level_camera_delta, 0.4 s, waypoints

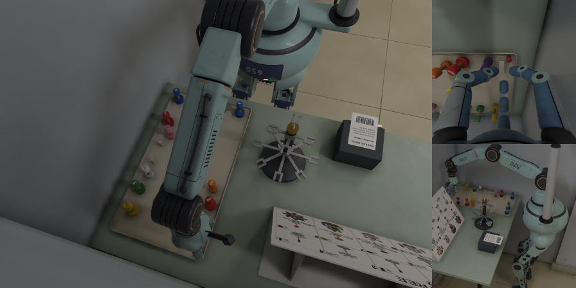R -100 792 134, 2 100 -4, -74 -1 -68, 23, tips 0 -20 146, 17 10 146, -17 10 146. Base. Camera 1677, -6 89 45, 100 7 0

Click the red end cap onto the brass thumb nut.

R499514486498494500501t500500500i500500500m500500500 B500500500
